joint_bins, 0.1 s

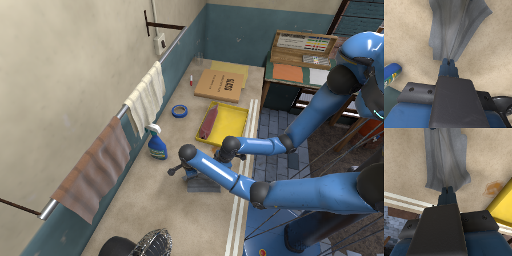R joints -30 11 104 -4 -106 0, 471 -5 938, 17 2 -99, 48 -87 6, 3. L joints -15 31 74 6 -105 -134, 592 57 939, -3 -9 -100, -50 87 -7, 4. Torso joints 742. Base. Camera 456 525 1845, 18 -64 -75, -97 -25 -1

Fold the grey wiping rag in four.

128 129 132 124 125 124 0 129 128 133 132 126 130 11 128 128 128 128
